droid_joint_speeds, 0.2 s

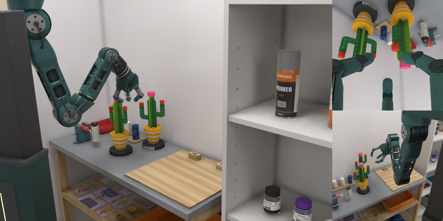R joints 39 8 136 1 -105 -113, 427 -167 301, 60 29 -74, -6 94 32, 52, tips 0 -34 152, 30 17 153, -29 17 152. Torso joints 802. Base. Camera -993 -877 724, 89 34 -30, 35 -94 -3

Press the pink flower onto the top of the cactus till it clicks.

[0.04, -0.01, -0.03, 0.02, 0.03, -0.02, 0.65, 0.000, 0.000, 0.000, 0.000, 0.000, 0.000, 0.000, 0.000, 0.000, 0.000, 0.000, 0.000, 0.00]
